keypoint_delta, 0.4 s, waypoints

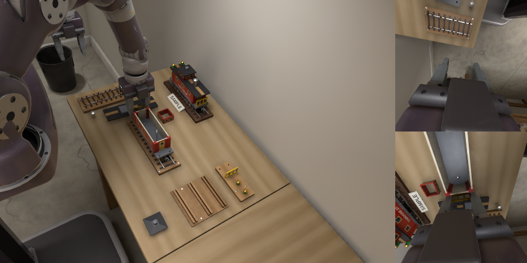R -123 685 691, 0 100 -1, -84 0 -54, 43. L -347 591 828, 0 100 -1, -84 0 -54, 57. Base. Camera 1563, 7 75 66, 100 -10 0

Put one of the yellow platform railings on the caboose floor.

R501502498489500495507500505 L500500499501500502501499501 B501500500
